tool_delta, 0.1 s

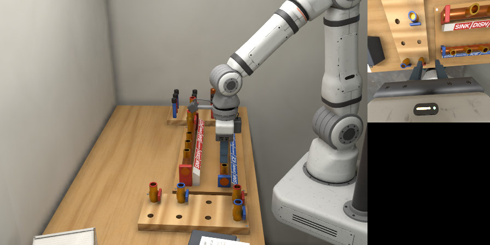R 100 585 998, 0 100 1, 9 -1 100, 33. Base. Camera 749, -1 43 90, 100 2 0

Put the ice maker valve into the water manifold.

R482450516501500500500 B500500500
